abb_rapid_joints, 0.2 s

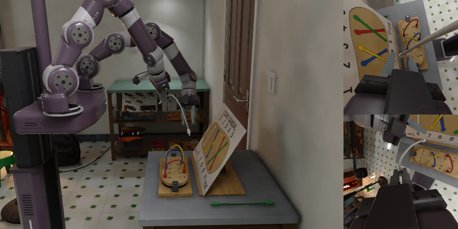R joints -27 25 0 123 -111 -25 121, 394 80 1138, 14 51 -85, 43 -80 -41, 12. L joints 6 52 10 85 -130 -52 24, 508 103 1017, -3 -61 -79, -94 30 -19, 34. Torso joints 841. Base. Camera 428 -1221 1433, 0 96 -27, 100 -1 -1
T_ROB_R: MoveAbsJ [-27.0,25.0,-0.5,123.2,-110.7,-24.8,120.6], vmax, fine, tool0;
T_ROB_R: g_MoveTo 11.7;
T_ROB_L: MoveAbsJ [6.2,52.0,10.3,85.3,-130.0,-51.7,23.8], vmax, fine, tool0;
T_ROB_L: g_MoveTo 33.9;
Set_torso [841.3];
Set_base [0.0,0.0,0.0];

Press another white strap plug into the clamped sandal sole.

T_ROB_R: MoveAbsJ [-27.0,25.0,-0.5,123.2,-110.6,-24.8,120.6], vmax, fine, tool0;
T_ROB_R: g_MoveTo 0.2;
T_ROB_L: MoveAbsJ [4.4,52.9,11.9,85.6,-126.8,-48.9,20.5], vmax, fine, tool0;
Set_base [0.0,-0.1,0.0];
